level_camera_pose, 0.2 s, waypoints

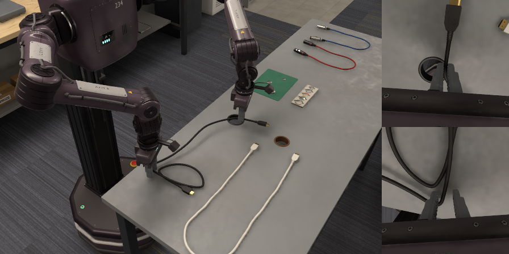R -128 933 832, 0 100 0, -29 0 -96, 26. L 193 915 1087, 1 100 0, -32 0 -95, 6. Base. Camera 956, 0 66 75, 100 0 0
R468733458500600500471500404026 L548729522501600500468500405006 B500500500

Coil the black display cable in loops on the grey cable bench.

R468733458500600500470500405025 L548729522501600500467501405000
